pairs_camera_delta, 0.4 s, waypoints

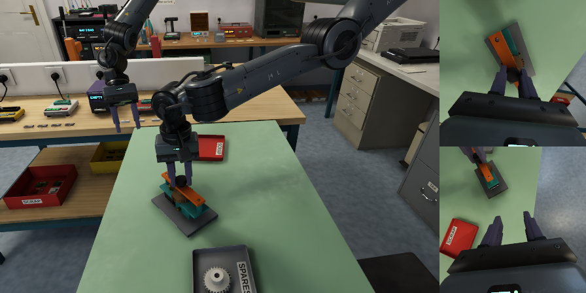R -272 -60 802, 26 96 -8, -92 22 -32, 46. L -96 82 671, 1 84 54, -99 8 -11, 28. Base. Camera 1401, -1 -84 -54

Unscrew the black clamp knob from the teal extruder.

R: position x=+0 y=+0 z=+0 | L: position x=+1 y=+0 z=+0 rotation rx=-0.4 ry=-41.5 rz=-27.4 grip=-28 | base forward=+0 left=+0 turn_left=+0.0
